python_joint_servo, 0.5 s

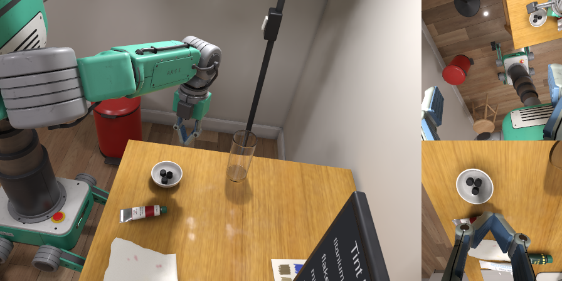R joints 113 7 62 79 -64 -81 -13, 537 -66 161, -4 -14 -99, 97 -26 0, 0. L joints 154 12 45 69 -27 -98 36, 481 161 510, 0 0 -100, 0 -100 0, 116. Torso joints 238. Base. Camera 609 -657 769, -1 70 -71, 99 13 11
right.servo_j([1.966, 0.129, 1.089, 1.375, -1.115, -1.408, -0.227])
right.gripper.move(0.000)
left.servo_j([2.684, 0.202, 0.788, 1.203, -0.464, -1.714, 0.620])
left.gripper.move(0.116)
torso.move(0.238)
base.move(0.000, 0.000, 0.000)

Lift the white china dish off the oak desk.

right.servo_j([1.931, 0.111, 1.013, 1.505, -1.167, -1.356, -0.107])
right.gripper.move(0.081)
left.servo_j([2.683, 0.201, 0.788, 1.197, -0.463, -1.718, 0.619])
torso.move(0.236)
